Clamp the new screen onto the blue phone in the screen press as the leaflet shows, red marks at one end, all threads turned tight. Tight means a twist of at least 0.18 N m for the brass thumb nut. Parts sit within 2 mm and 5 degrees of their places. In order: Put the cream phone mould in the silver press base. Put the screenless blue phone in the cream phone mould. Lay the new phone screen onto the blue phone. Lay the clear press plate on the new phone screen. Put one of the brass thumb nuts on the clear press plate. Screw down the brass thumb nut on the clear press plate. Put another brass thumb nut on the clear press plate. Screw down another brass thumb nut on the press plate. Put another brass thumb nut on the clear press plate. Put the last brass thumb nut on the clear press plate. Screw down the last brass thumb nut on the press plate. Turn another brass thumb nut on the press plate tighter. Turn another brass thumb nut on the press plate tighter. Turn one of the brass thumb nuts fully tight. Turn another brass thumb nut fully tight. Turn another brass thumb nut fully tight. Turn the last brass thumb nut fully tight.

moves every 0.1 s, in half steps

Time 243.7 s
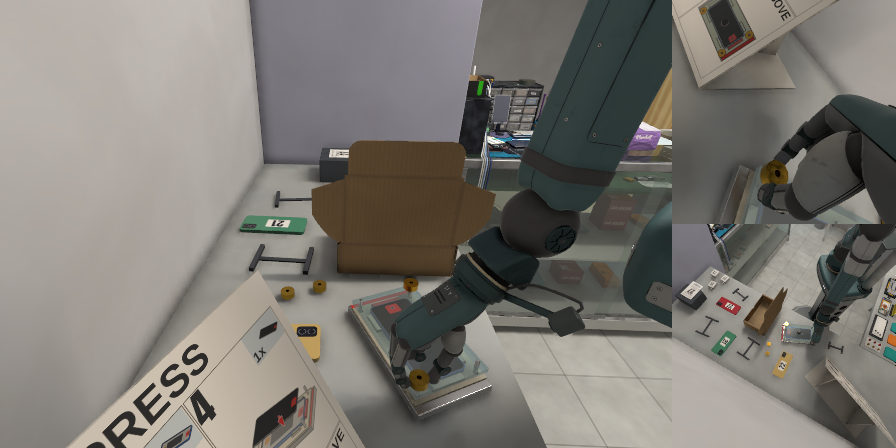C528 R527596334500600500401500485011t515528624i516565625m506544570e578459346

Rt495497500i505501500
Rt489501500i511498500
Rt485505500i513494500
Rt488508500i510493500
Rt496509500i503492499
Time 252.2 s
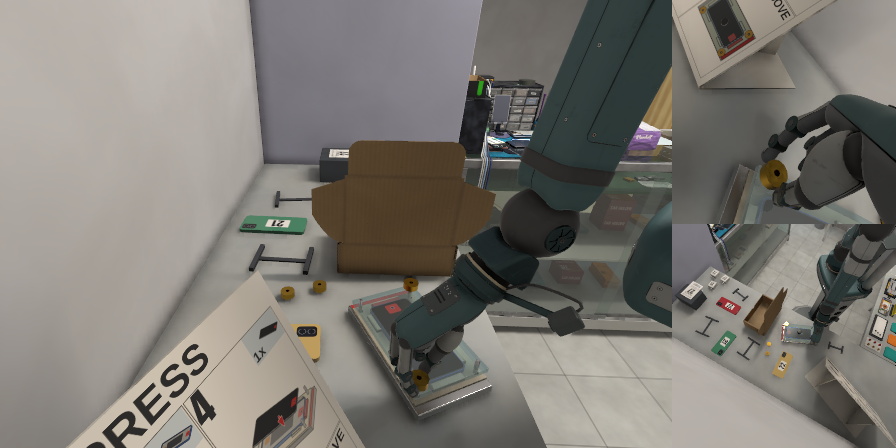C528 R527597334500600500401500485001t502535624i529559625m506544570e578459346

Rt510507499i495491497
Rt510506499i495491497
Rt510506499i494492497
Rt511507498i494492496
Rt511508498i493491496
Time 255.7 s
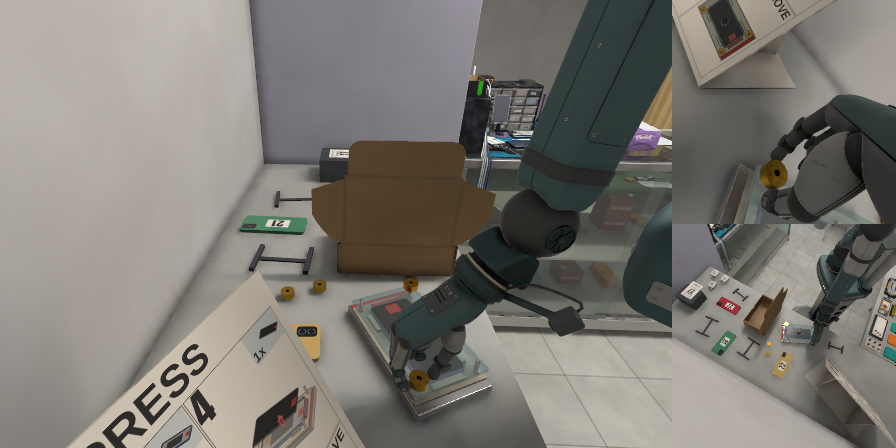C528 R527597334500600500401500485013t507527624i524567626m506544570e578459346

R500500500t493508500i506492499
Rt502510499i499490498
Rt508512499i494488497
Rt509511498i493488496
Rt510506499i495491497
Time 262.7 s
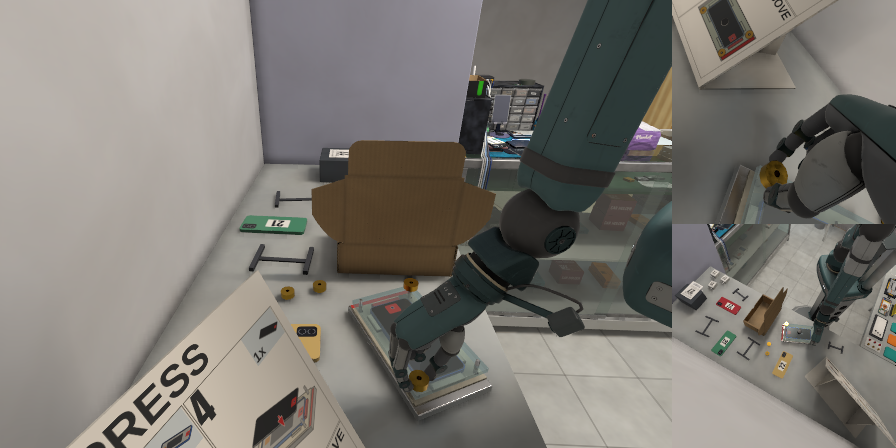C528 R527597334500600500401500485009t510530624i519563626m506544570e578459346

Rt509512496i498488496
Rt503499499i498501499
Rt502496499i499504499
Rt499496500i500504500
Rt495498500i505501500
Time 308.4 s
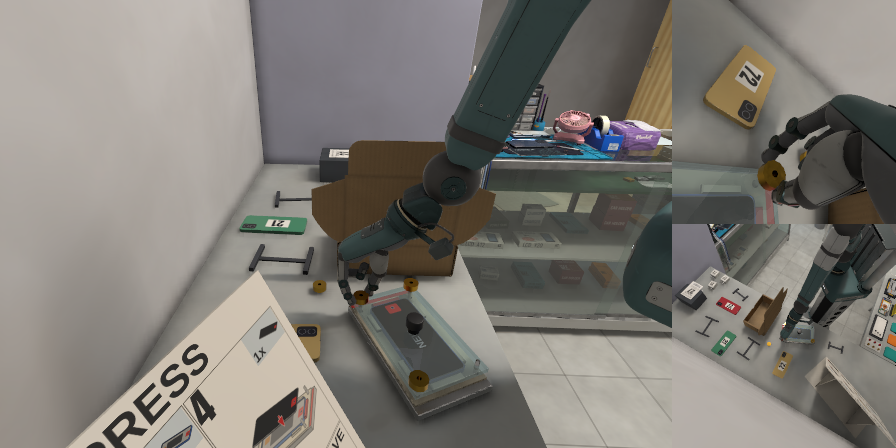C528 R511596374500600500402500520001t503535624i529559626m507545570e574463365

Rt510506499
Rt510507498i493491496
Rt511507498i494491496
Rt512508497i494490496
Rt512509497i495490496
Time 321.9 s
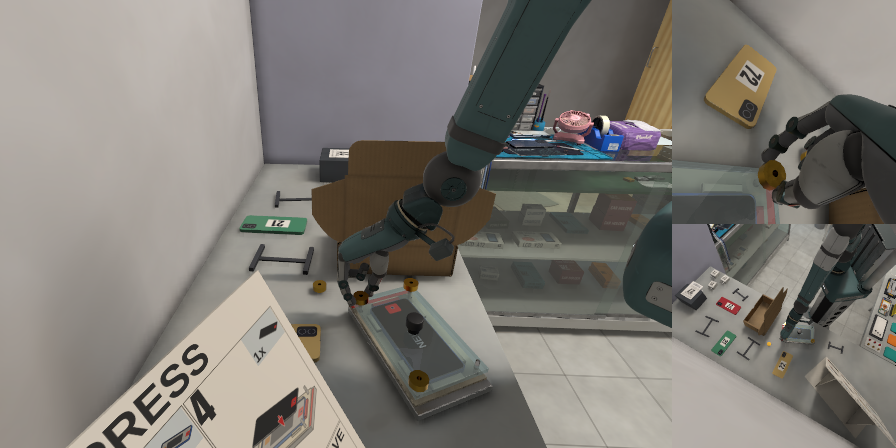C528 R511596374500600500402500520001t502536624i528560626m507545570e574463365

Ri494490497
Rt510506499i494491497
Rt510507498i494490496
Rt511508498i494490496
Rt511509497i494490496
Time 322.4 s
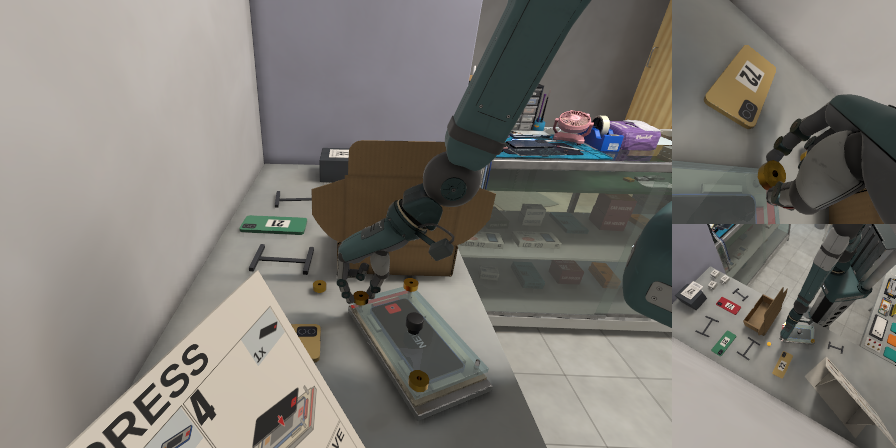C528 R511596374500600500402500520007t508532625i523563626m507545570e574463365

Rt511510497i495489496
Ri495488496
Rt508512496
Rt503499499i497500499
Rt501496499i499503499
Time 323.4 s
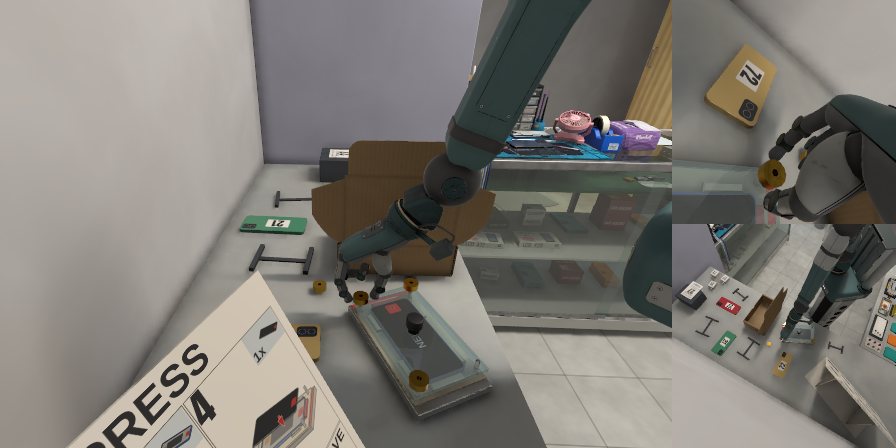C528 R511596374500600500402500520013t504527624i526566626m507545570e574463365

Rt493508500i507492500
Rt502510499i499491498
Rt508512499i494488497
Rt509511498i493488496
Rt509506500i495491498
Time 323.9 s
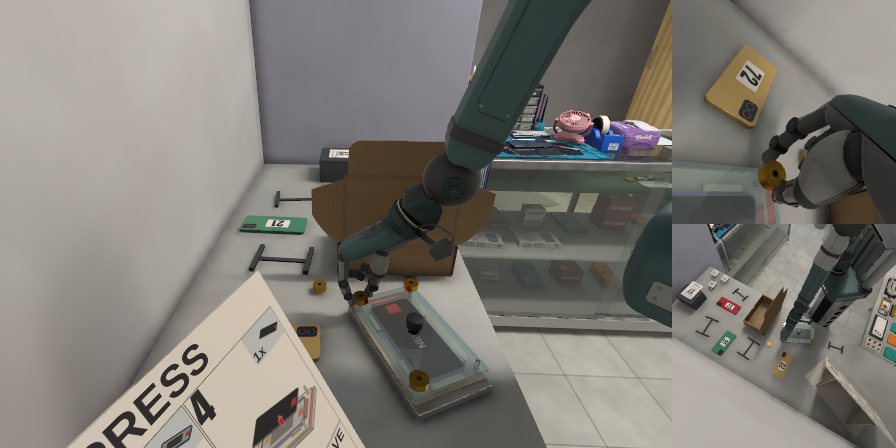C528 R511596374500600500402500520000t503536624i528559625m507545570e574463365

Rt510506499i495492497
Ri494491497
Rt511507498i494491496
Rt511508497i494491496
Rt511509497i494490496
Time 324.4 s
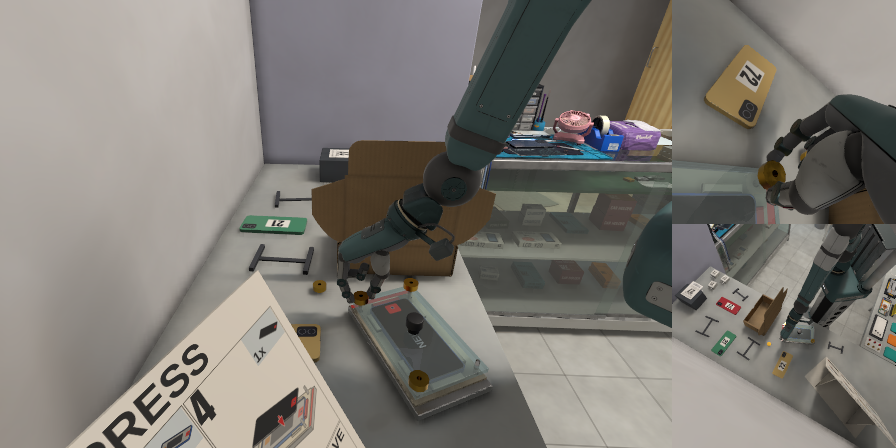C528 R511596374500600500402500520006t508532624i522562626m507545570e574463365

Rt511510497i495489496
Ri496489496
Rt508512496
Rt503498499i498502499
R500500500t501495500i499505500
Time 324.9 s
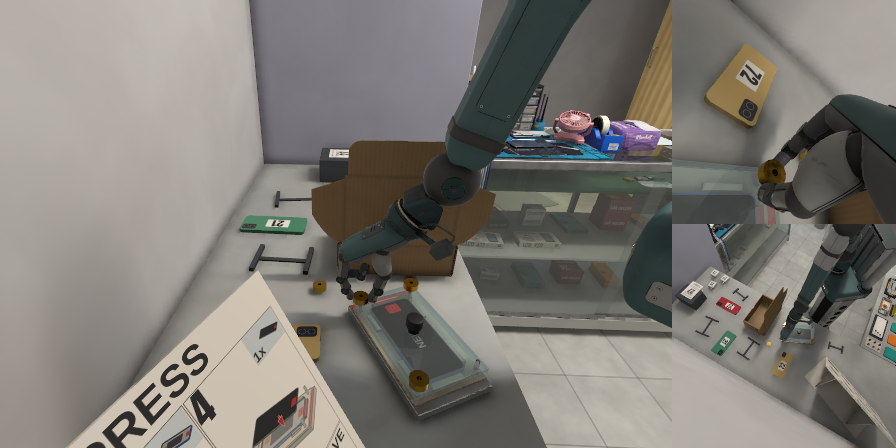C528 R511597374500600500402500520011t515528624i516565625m507545570e574463366

Rt499496500i501504500
Rt494498500i506502500
Rt488503500i511497500
Rt485506500i513494500
Rt490508500i509493500
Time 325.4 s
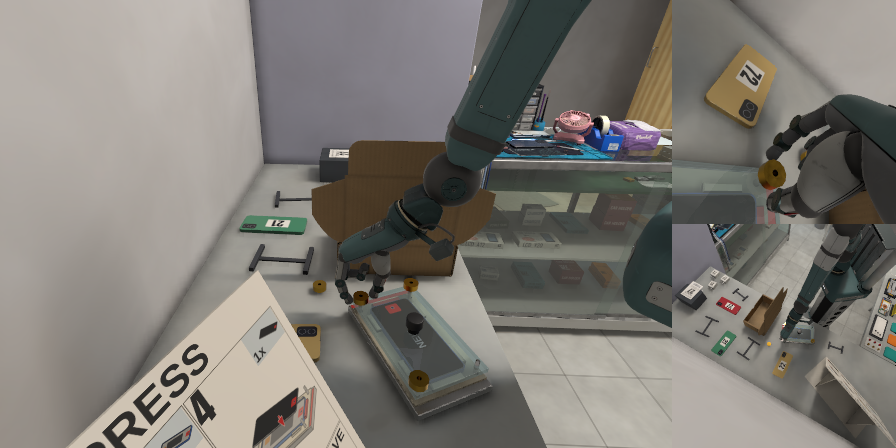C528 R511596374500600500402500520010t502529625i528564626m507545570e574463365

Rt498509499i502492499
Rt506511499i496489498
Rt510512499i494488497
Rt510507499i495491497
Ri495491497
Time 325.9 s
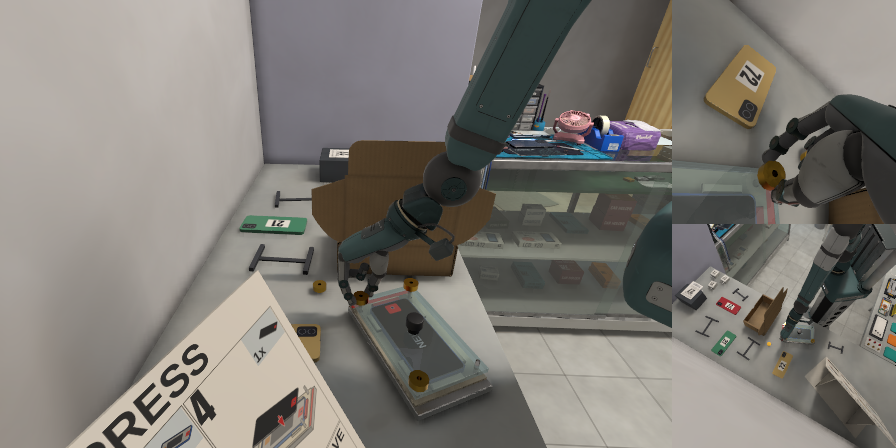C528 R511596374500600500402500520001t503536624i528559626m507545570e574463365

Rt510506499i495491497
Rt510507498i494491496
Rt511507498i493491496
Rt512508497i493491496
Rt512510497i494490496
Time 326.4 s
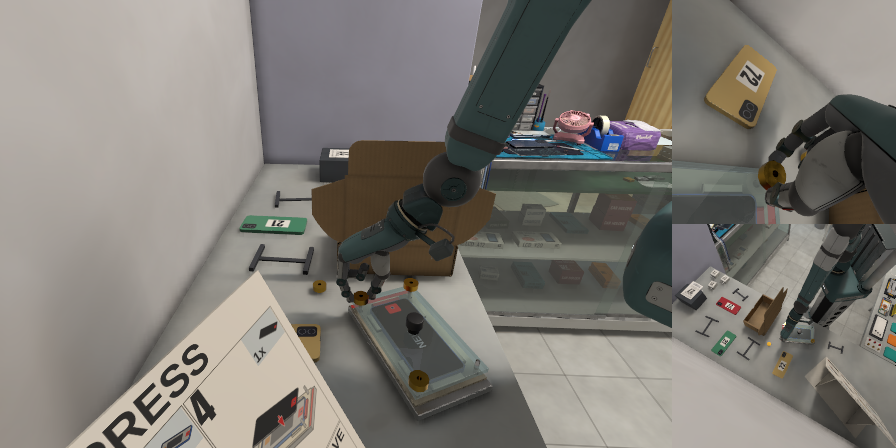C528 R511596374500600500402500520008t508530625i520563626m507545570e574463365

Rt511511496i496489496
hold
Rt504499500i499501500
Rt502496500i500504500
Rt501496500i500504500
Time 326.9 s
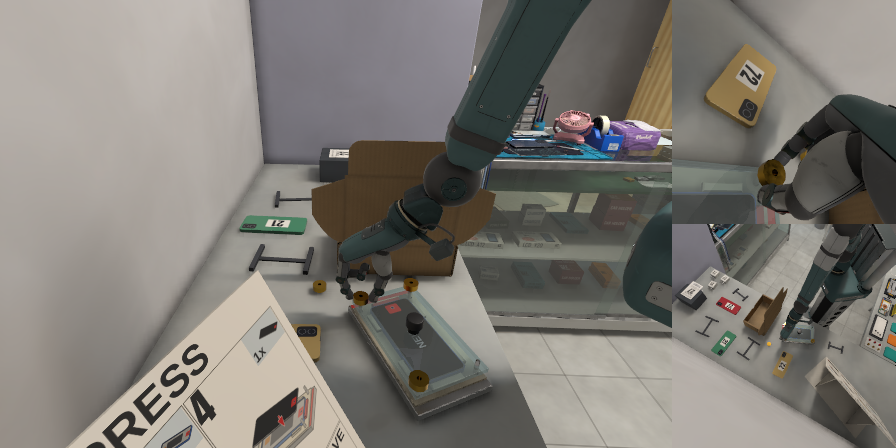C528 R511597374500600500402500520013t515527624i516566626m507545570e574463366

R500500500t497498500i504502500
Rt490501500i509499500
Rt486505500i513495500
Rt487507500i512493500
Rt495508499i506492499
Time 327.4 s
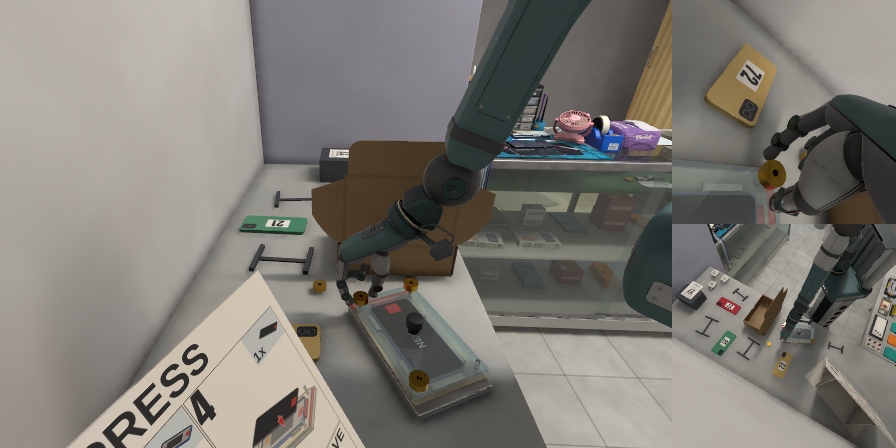C528 R511597374500600500402500520008t500530625i530562626m507545570e574463365

Rt503511499i498490498
Rt509512499i494488497
Rt510508499i493490497
Rt510506499
Rt510506499i494491497
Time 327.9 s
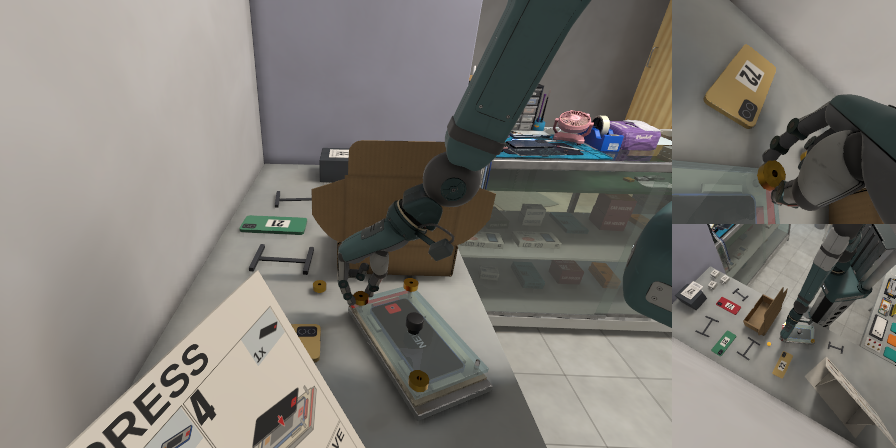C528 R511597374500600500402500520002t503535624i527560626m507545570e574463366

Rt510507498i494491496
Rt511508498i494491496
Rt512508498i494490496
Rt512509497i495490496
Rt511510497i495489496
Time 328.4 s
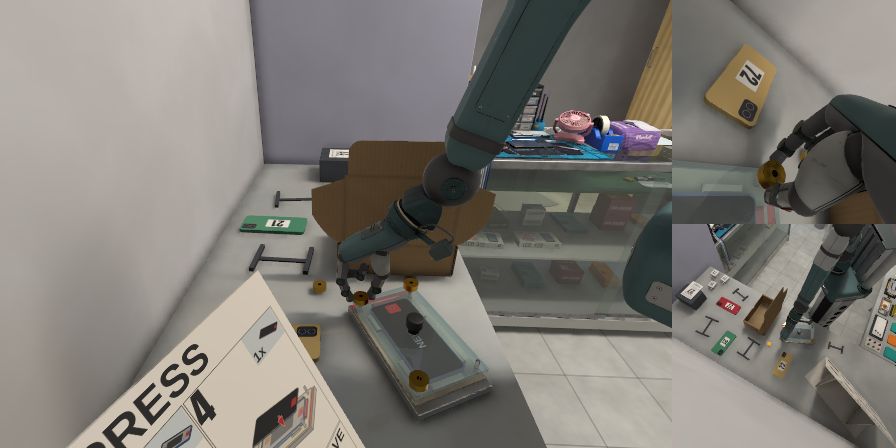C528 R511597374500600500402500520008t509531624i520563626m507545570e574463366

Rt510511496
Rt505499500i497500500
Rt503497500i499502500
Rt503495500i500504500
Rt499497500i502503500
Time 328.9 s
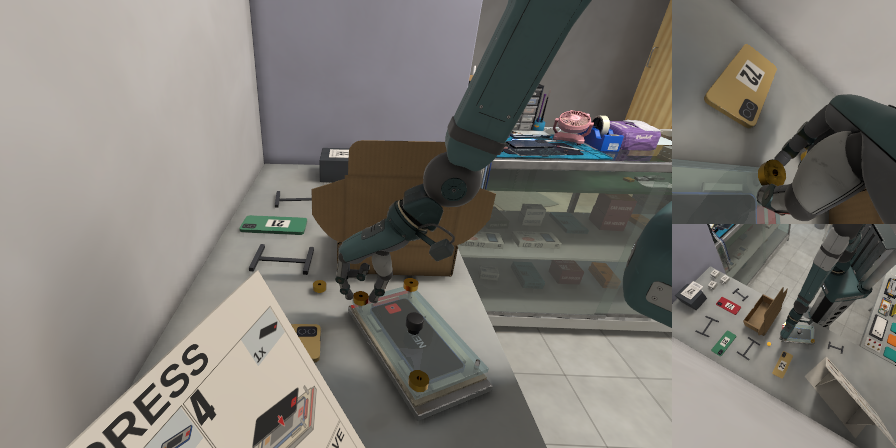C528 R511597374500600500402500520014t515526624i515567626m507545570e574463366

Rt493499500i508501500
Rt487503500i512497500
Rt486507500i513493500
Rt492508499i508492499
Rt500510499i501491498
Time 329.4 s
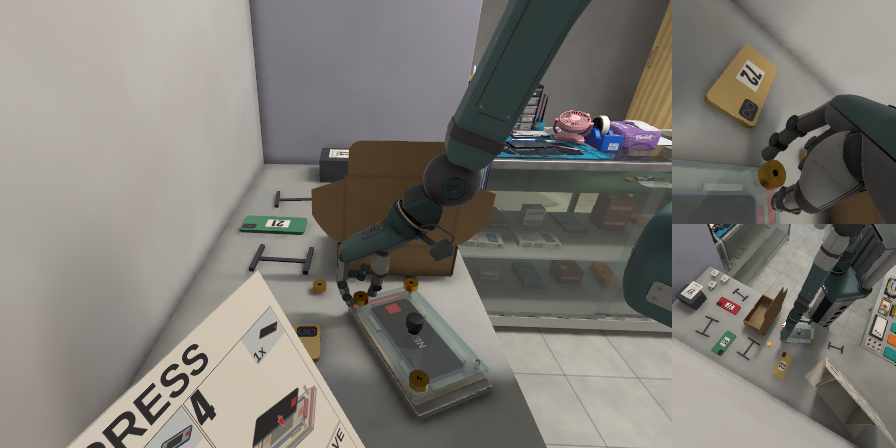C528 R511597374500600500402500520005t500532624i530561626m507545570e574463365

Rt507511499i495489497
Rt509511499i493488497
Rt510507500i494490498
Rt510506499
Rt510506499i494491496
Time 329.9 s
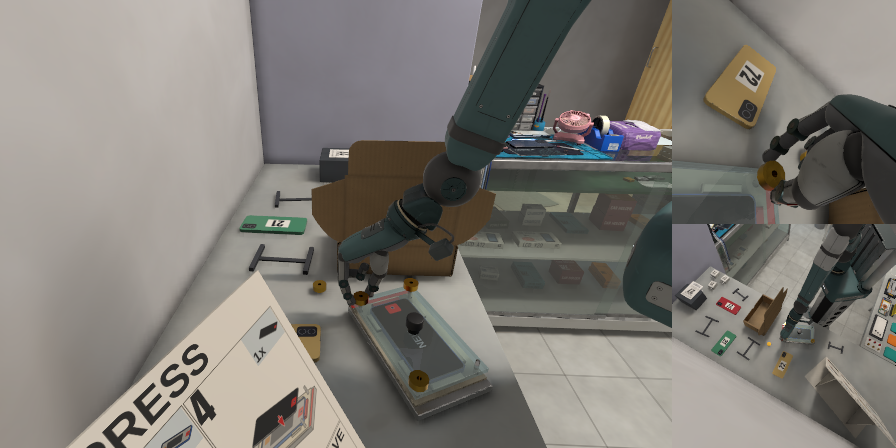C528 R511596374500600500402500520003t504534624i527560626m507545570e574463365

Rt511507498i494490496
Rt511508497i493490495
Rt511509497i494490496
Rt511510497i495489496
Ri496488496
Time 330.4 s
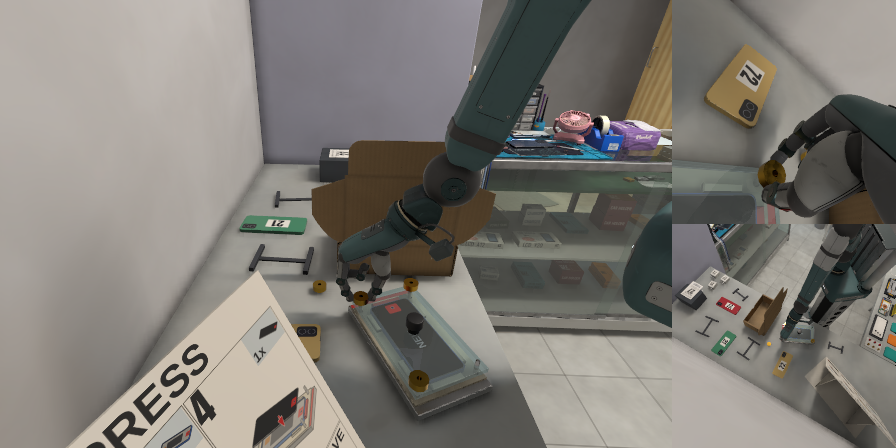C528 R511597374500600500402500520009t512530625i518564626m507545570e574463365

Rt508512496
Rt503498499i498501499
Rt501495500i499504500
Rt499496500i501504500
Rt494498500i505502500
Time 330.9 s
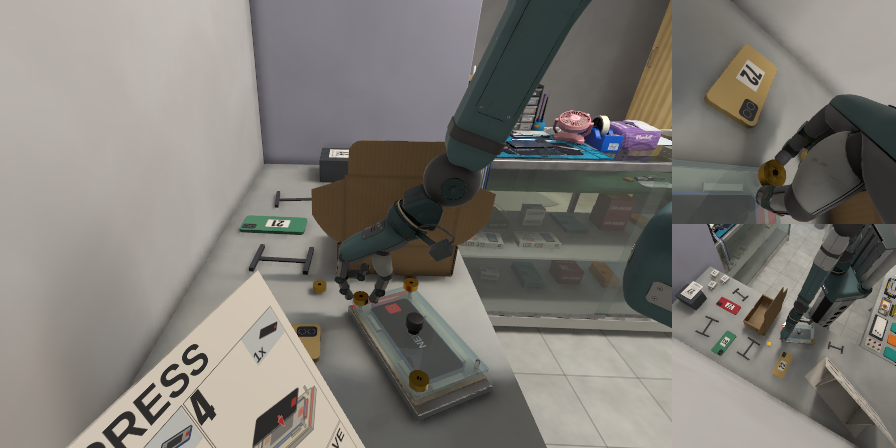C528 R511597374500600500402500520014t515526624i515567626m507545570e574463365

Rt489502500i511498500
Rt486505500i513495500
Rt489508500i510493500
Rt497509499i504492499
Rt504511499i497490498
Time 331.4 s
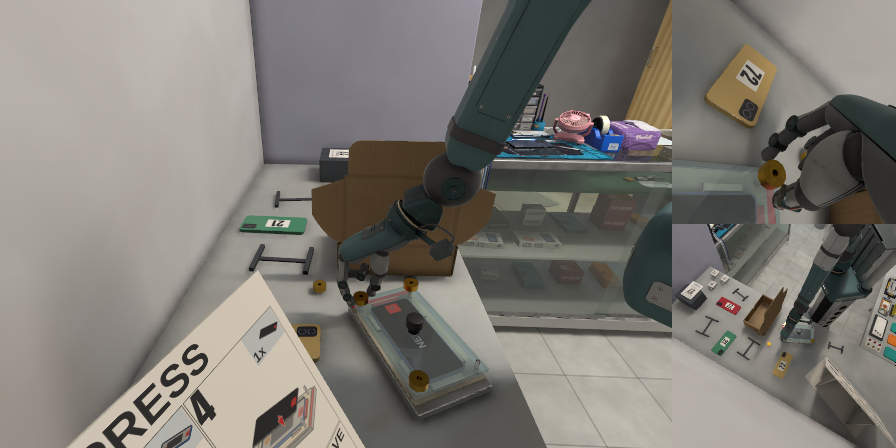C528 R511597374500600500402500520003t501534624i530560625m507545570e574463365

Rt509512499i494488497
Rt510507500i494491498
Ri495491497
Rt510506499i495491497
Rt510506498i494491496
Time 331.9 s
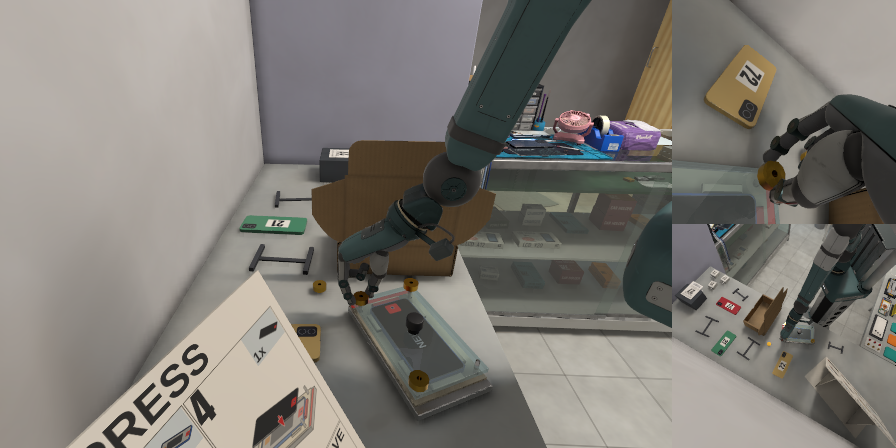C528 R511596374500600500402500520003t504534625i527560626m507545570e574463365

Rt511507497i494491496
Rt511508497i493491496
Rt511509497i494490496
Rt510511497i495489496
Rt509512496
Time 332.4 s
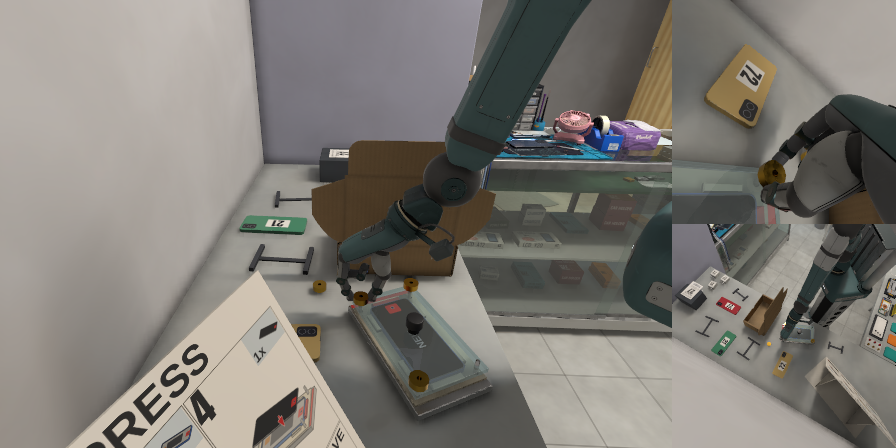C528 R511597374500600500402500520009t513530625i517563626m507545570e574463365

Rt504499499i498500499
Rt502497500i499503500
Rt501496500i500504500
Rt497497500i503503500
Rt491500500i508500500
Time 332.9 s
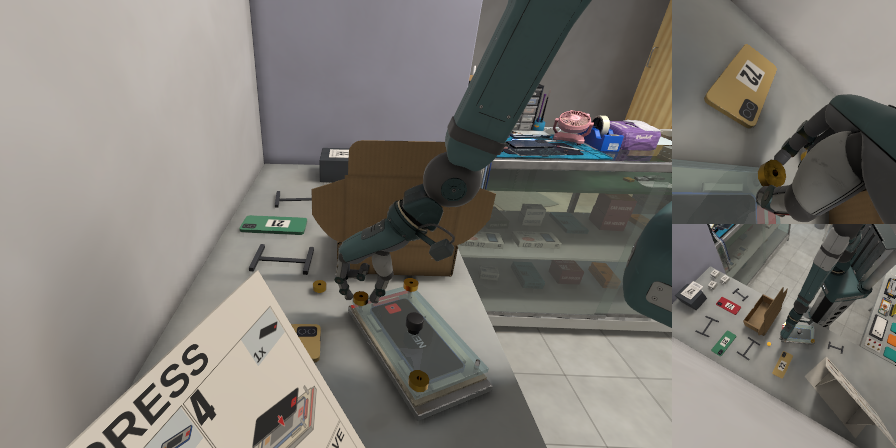C528 R511597374500600500402500520015t514526624i517567626m507545570e574463366

Rt486504500i512496500
Rt487507500i513493500
Rt493508499i507493499
Rt502510499i500491498
Rt508512499i494489497
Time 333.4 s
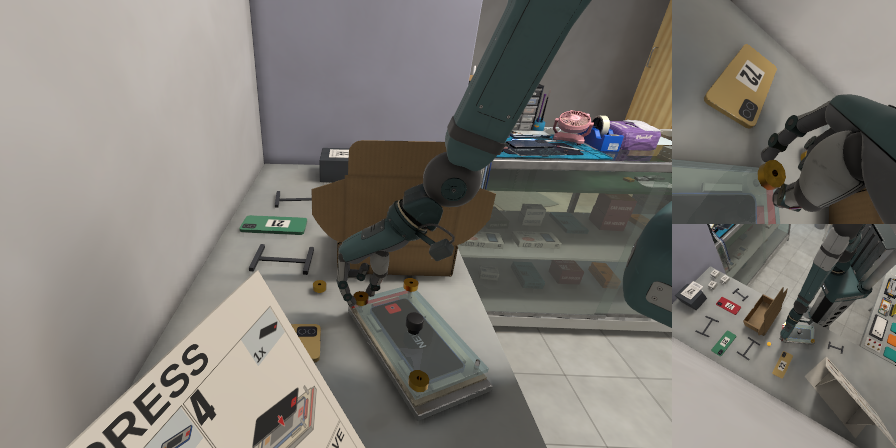C528 R511597374500600500402500520003t501534624i530560625m507545570e574463366

Rt509511499i493488497
Rt509506500i494491498
Rt510506499
Ri495491496
Rt511507498i494491496
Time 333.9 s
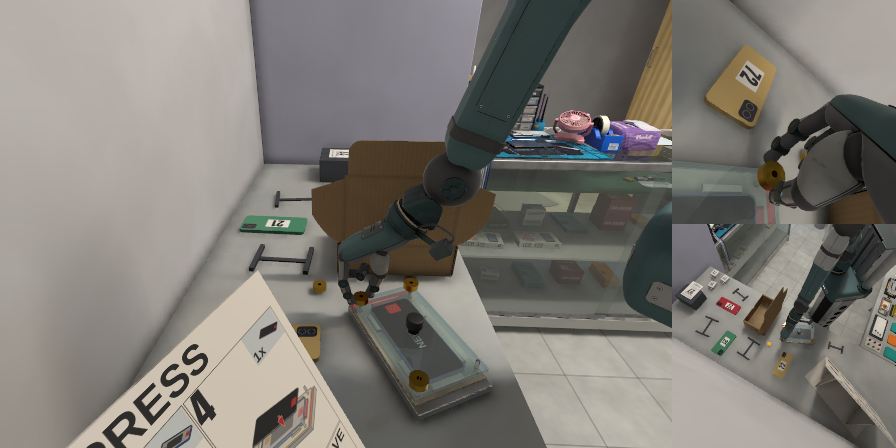C528 R511596374500600500402500520003t504534625i526560626m507545570e574463365

Rt511508497i493491496
Rt512509497
Rt511510496i495490496
Rt510512496
hold
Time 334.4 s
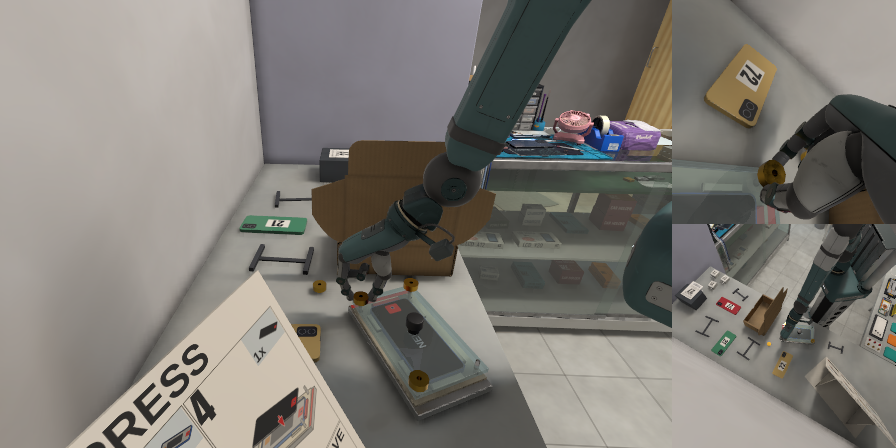C528 R511597374500600500402500520010t512529624i517563626m507545570e574463366

Rt503508498i499492498
R500500500t502500499i499500499
Rt501496500i499504500
Ri500504500
hold
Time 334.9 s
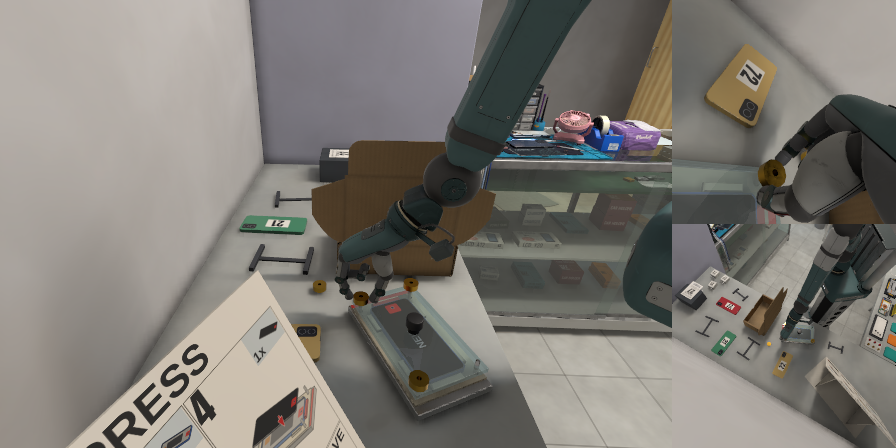C528 R511597374500600500402500520015t515526624i515568625m507545570e574463366

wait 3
Rm500500502
Rm499499504
hold
Rt501495500i500505500
hold
Rt500496500
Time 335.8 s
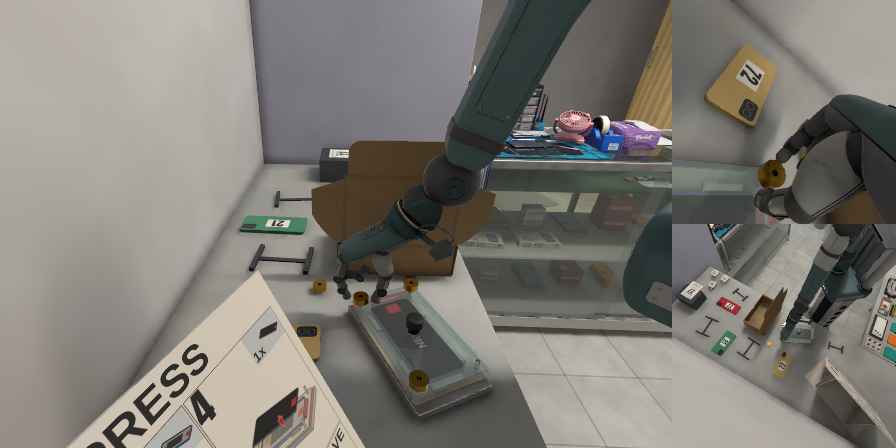C528 R511597374500600500402500520020t515522624i515572626m506544574e574463366

hold
R500492500
R500478500
R500466500
R500462500
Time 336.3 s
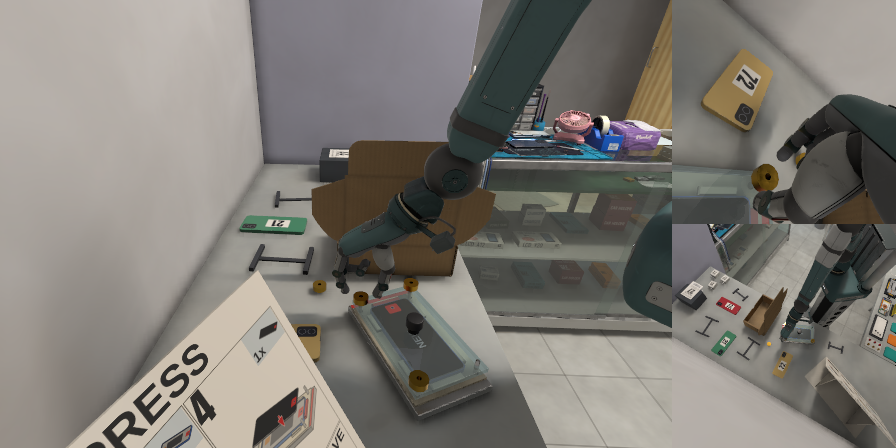C528 R511593374500600500402500520022t515521624i515573626m506544574e577460365

R500468500
hold
R500496500
hold
hold
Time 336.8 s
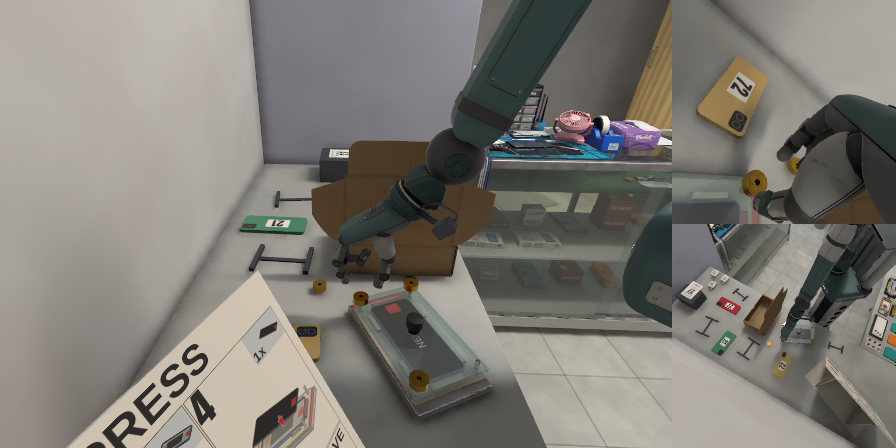C528 R511589374500600500402500520022t515521624i515573626m506544574e580458364

R496486509501502507500
R492474518503504514500
R488476530506506522500
R485484537507506529500
R483494541508508532500
